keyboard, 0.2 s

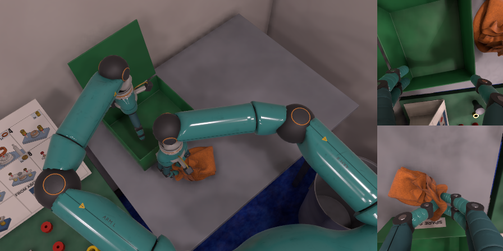R -96 944 397, -2 100 1, -77 -1 -64, 0, tips 0 -8 144, 12 8 147, -12 8 145. L -219 890 532, 0 100 0, 45 0 -89, 110, tips 0 64 146, 12 -63 147, -12 -63 147. Base. Camera 1042, -5 87 49, 100 6 0

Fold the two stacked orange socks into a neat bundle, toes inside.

R> d20 f8 w15 e4 L> x1
